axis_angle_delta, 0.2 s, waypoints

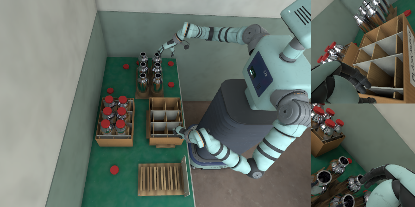R 500 -285 311, 0 0 -100, 100 -1 0, 60, tips 13 3 105, 20 75 105, 5 76 105. L 446 190 169, 3 -3 -100, -72 69 -5, 16, tips 13 -25 105, 20 -53 105, 6 -53 105. Base. Camera 640 567 1086, -7 -54 -84, -100 3 6

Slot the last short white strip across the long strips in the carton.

right position: 0.0 0.0 0.0; rotation: -0.97 -0.02 -0.24 0.1; gripper: 6.0; thumb: 0.0 0.1 0.0; index: 0.0 0.0 0.0; middle: 0.0 0.0 0.0
left position: -0.6 3.4 0.0; rotation: 0.06 0.07 1.00 8.5; gripper: 1.6; thumb: 0.0 0.1 0.0; index: 0.0 0.0 0.0; middle: 0.0 0.0 0.0
base: 0.0 0.0 0.0
